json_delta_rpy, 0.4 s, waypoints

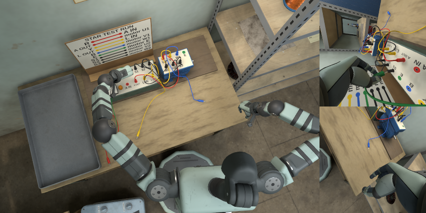R 383 -255 971, -28 -16 -94, 80 50 -33, 17, tips 13 18 105, 13 60 106, 5 36 62, -8 34 55. L 636 345 1035, 51 9 -86, -26 97 -5, 1, tips 14 -30 105, 13 -49 106, 6 -38 53, -9 -36 47. Base. Camera 135 201 2268, 24 -1 -97, -6 -100 0

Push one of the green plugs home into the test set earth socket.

{"right": {"position": {"x": -0.3, "y": -0.4, "z": -0.1}, "rotation": {"roll": -0.2, "pitch": -0.1, "yaw": 0.2}, "thumb": {"thumb_x": 0.0, "thumb_y": 0.2, "thumb_z": 0.0}, "index": {"index_x": -0.2, "index_y": -0.2, "index_z": 0.0}, "middle": {"middle_x": 0.9, "middle_y": 0.2, "middle_z": -0.7}, "ring": {"ring_x": 0.0, "ring_y": -0.4, "ring_z": 0.5}}, "left": {"position": {"x": 49.5, "y": 0.5, "z": -47.9}, "rotation": {"roll": 5.6, "pitch": -11.6, "yaw": -3.5}, "grip": 0.00, "thumb": {"thumb_x": 1.7, "thumb_y": -19.7, "thumb_z": -7.9}, "index": {"index_x": 3.9, "index_y": 20.8, "index_z": -8.8}, "middle": {"middle_x": 0.0, "middle_y": 0.0, "middle_z": -0.1}, "ring": {"ring_x": -0.3, "ring_y": 0.7, "ring_z": -0.2}}, "base": {"forward": 0.0, "left": 0.1, "turn_left": 0.0}}
